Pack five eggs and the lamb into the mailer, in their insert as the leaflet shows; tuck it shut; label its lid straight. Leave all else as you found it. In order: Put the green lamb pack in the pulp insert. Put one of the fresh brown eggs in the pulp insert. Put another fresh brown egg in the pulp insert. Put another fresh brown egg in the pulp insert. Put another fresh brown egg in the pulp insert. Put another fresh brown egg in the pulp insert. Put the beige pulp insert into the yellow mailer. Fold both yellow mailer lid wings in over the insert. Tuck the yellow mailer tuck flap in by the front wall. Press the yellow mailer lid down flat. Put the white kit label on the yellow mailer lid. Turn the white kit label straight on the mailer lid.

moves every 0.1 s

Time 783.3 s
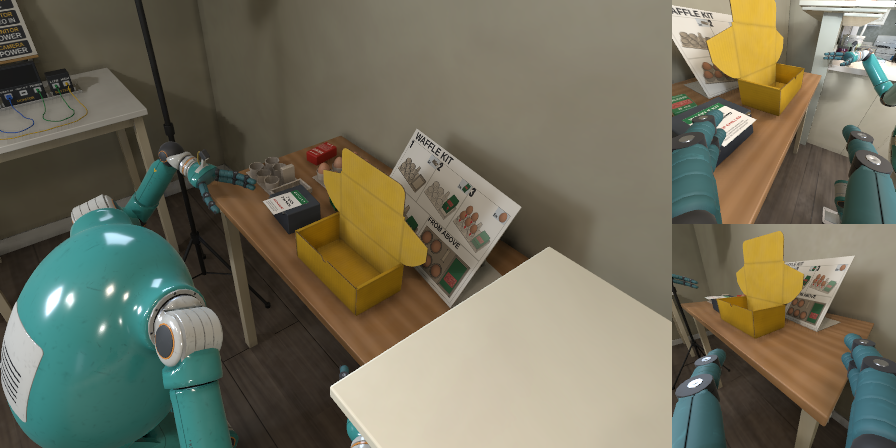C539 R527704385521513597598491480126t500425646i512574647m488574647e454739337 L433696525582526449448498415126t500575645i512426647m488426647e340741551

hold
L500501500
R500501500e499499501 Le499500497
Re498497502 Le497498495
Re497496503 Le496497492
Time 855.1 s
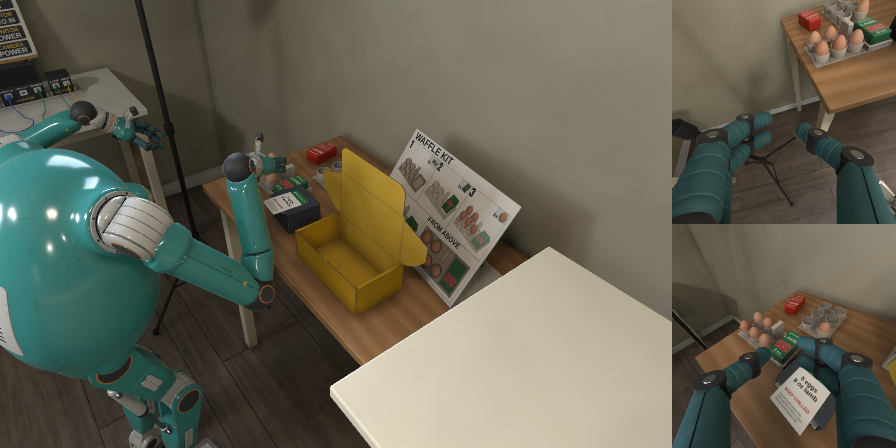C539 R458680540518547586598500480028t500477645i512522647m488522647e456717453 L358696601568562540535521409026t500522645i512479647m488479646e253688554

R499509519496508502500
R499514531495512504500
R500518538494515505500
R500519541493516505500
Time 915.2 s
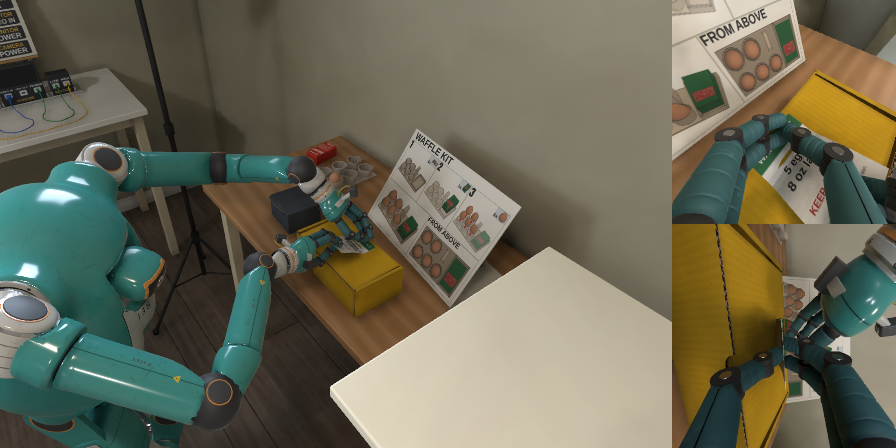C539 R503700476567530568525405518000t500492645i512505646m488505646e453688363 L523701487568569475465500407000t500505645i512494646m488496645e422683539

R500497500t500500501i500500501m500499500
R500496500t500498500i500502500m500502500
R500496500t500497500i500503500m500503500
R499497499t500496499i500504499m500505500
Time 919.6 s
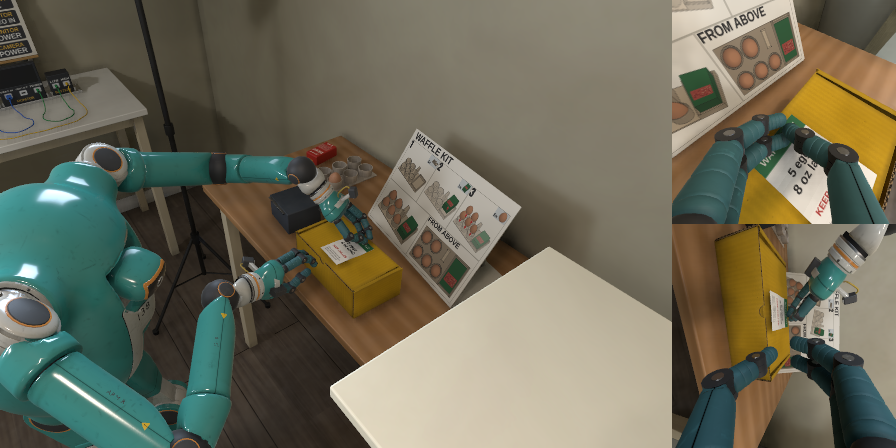C539 R488694450567530568525405517013t500484645i512515647m488515646e447686337 L522702487567569474464500407000t500507644i512494646m488499643e422684539

R501500501
L499511500
L496510498m500494504
L493508497
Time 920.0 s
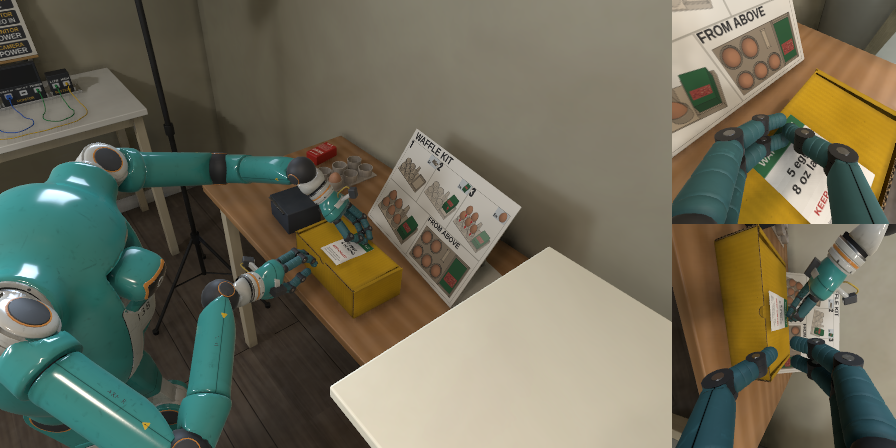C539 R488694450567530568525405517013t500484645i512515647m488515646e447686337 L522702486567569474464500407000t500507644i512494646m488498643e422684539

L490508495
L486508492t500498499i500502499m500499501
L482508489t500493497i500506497m500505498
L479508486t500489495i500508496m500509497
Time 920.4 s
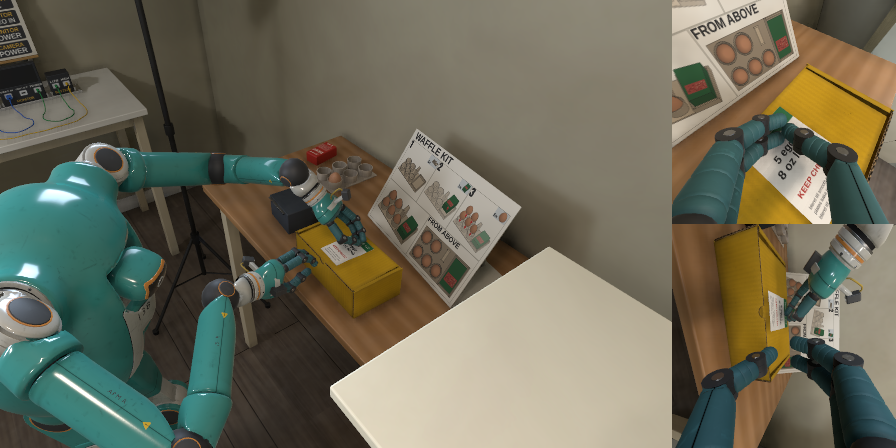C539 R488694450567530568525405518013t500484645i512515647m488515646e447686337 L517701483567570475465500406000t500505643i512495645m488494645e420684540

L478507485i500507497m500509497
L477507484t500497500i500502500m500504500
L477507484t500502502i500499501m500500501
L479506484
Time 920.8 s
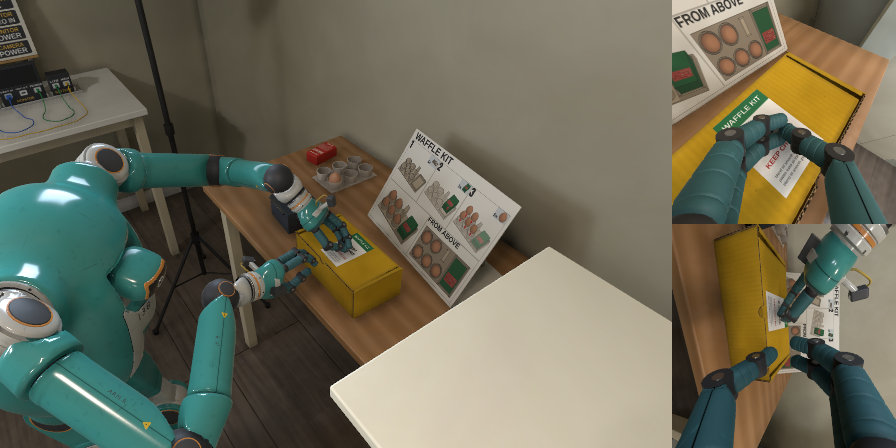C539 R488694450567530568525405518013t500484645i512515647m488515646e447686337 L508702477567570475465500406000t500504644i512495646m488495645e418686541

L489506481
L501506480m500501500
L512506489
L518505500
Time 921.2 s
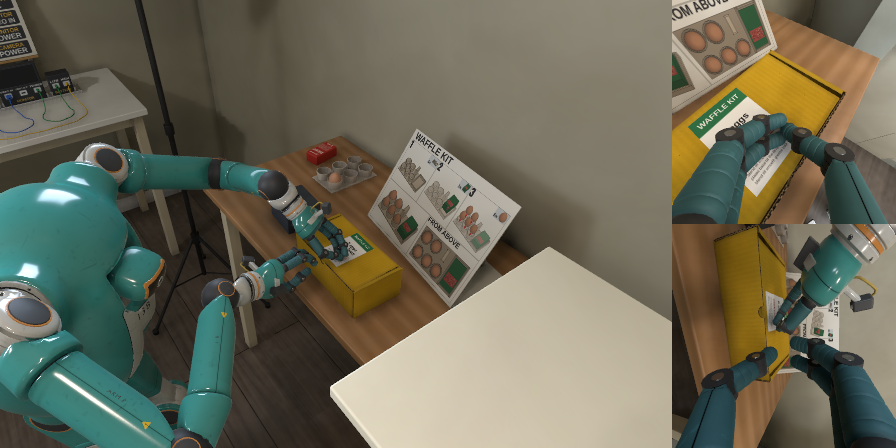C539 R488694450567530568525405518013t500484645i512515647m488515646e447686337 L507702471567570475465500407000t500505644i512495646m488496645e421687538

L521505509m500500501
L522505513
L523505516
L522505516
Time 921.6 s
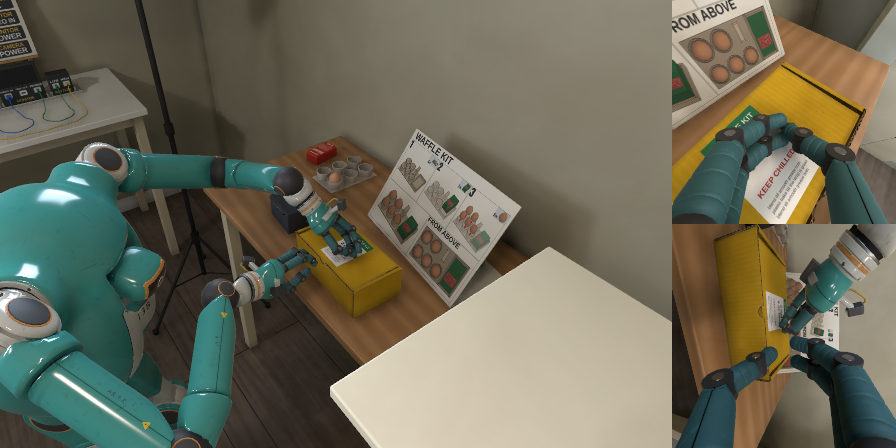C539 R488694450567530568525405517013t500484645i512515647m488515646e447686337 L516702475566570474464499407000t500506645i512495646m488499644e423685537

L522506516
L521506517m500496502
L514506519
L505506521
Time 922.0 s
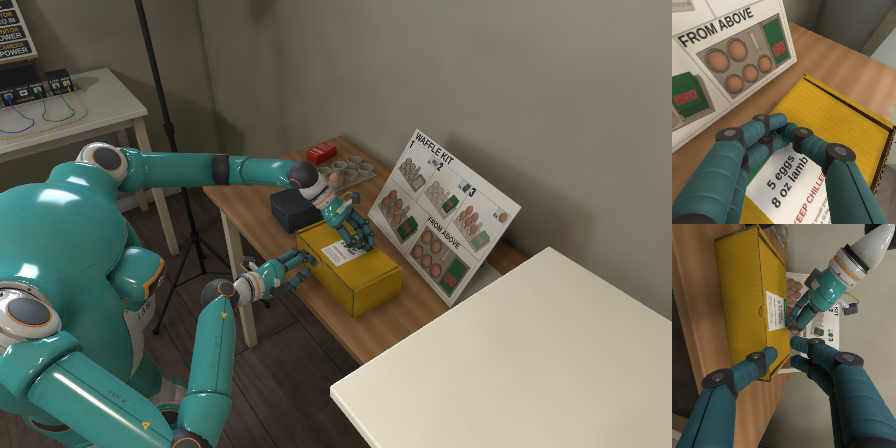C539 R488694450567530568525405517013t500484645i512515647m488515646e447686337 L524702481566570474464499407000t500507645i512495646m488500643e425682537

L495506523
L488506523
L483507516t500499499m500496502
L481507508
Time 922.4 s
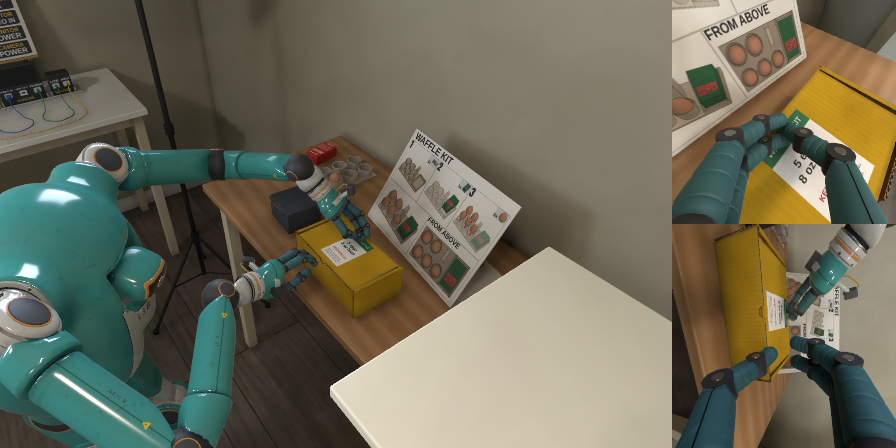C539 R488694450567530568525405517013t500484645i512515647m488515646e447686337 L520701489567570474464500407000t500506645i512495646m488498644e420682542

L479507498
L478507490
L477507486
L477507485t500499500
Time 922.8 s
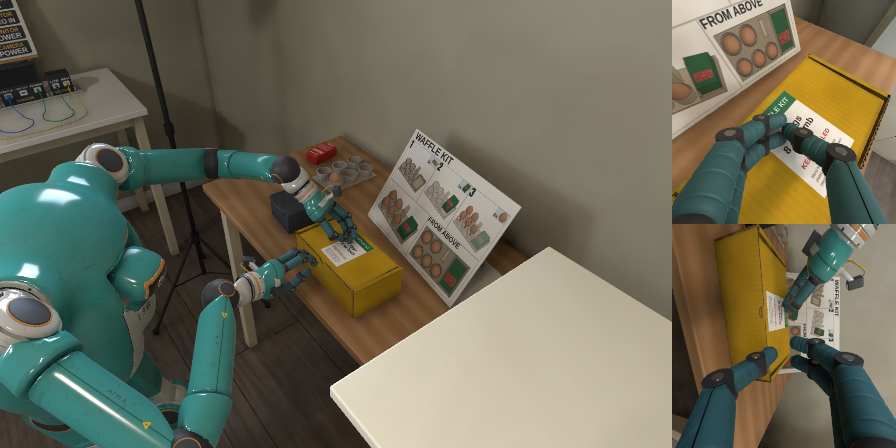C539 R488694450567530568525405518013t500484645i512515647m488515646e447686337 L511702487567570475465500406000t500506644i512495646m488496645e415683546

L477506484t500497499i500501499m500501500
L478506484t500492496i500505497m500505498
L480506487t500490495i500507496m500508497
L483505489t500496498i500503499m500504499
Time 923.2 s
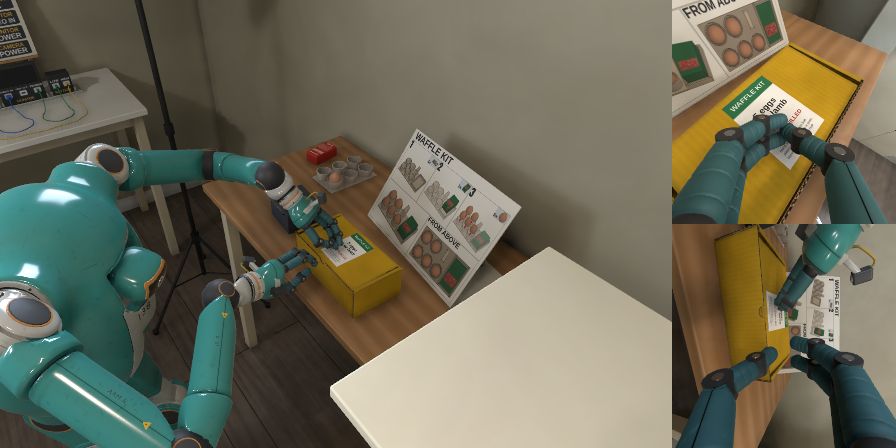C539 R488694450567530568525405518013t500484645i512515647m488515646e447686337 L503702481567570475465500406000t500503643i512496645m488496645e413685546

L490505493t500501501i500499501m500500501
hold
hold
L499505499
R500500499t500496500i500504500m500504500 L499503499
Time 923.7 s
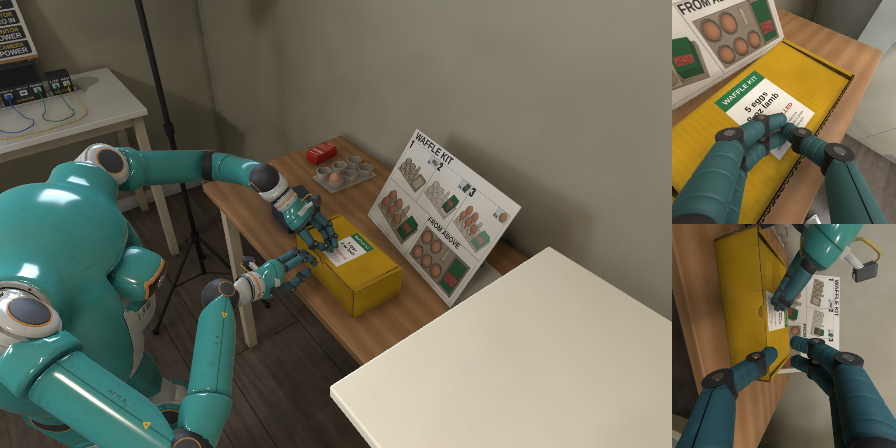C539 R488694450567530568525405518013t500484645i512515647m488515646e447686337 L500702479567570475465500406000t500505644i512495646m488496645e413685546

R499496491t500487500i500513500m500513500 L499493499t500509501i500492501m500491502
R497490481t500479500i500521500m500521500 L498482501t500524502i500478501m500478502
R496485471t500480500i500520500m500520500 L495474508t500530501i500472500m500473501
R494484468t500487500e489477467 L489475518t500528500i500474500m500473500
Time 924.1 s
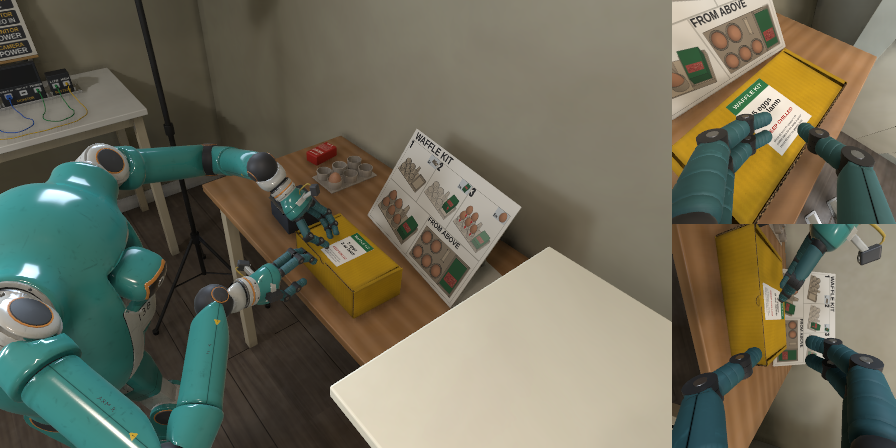C539 R487689441567530568525405517053t500464646i512534647m488534647e445682329 L499694481566570475465500407036t500528646i512474647m488475647e414682548

R495486472 L482477529m500481499
R496490479 L478479537t500508500
R498496489 L477480540t500502500m500496500
L478480538m500499500e466482522
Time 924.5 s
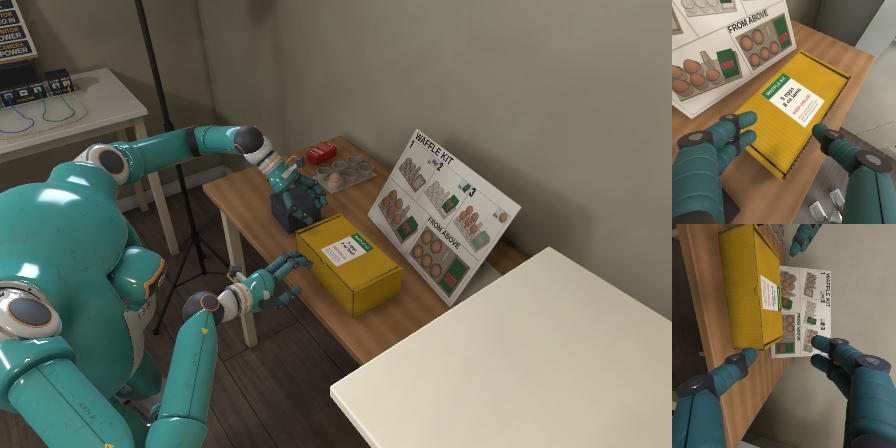C539 R485685433567530568525405517060t500461646i512538647m488538646e441675320 L489685497567570475465500406061t500540646i512463647m488461647e402673558

L482484530t500499500m500501500
L487489522m500501500
L493494512
hold
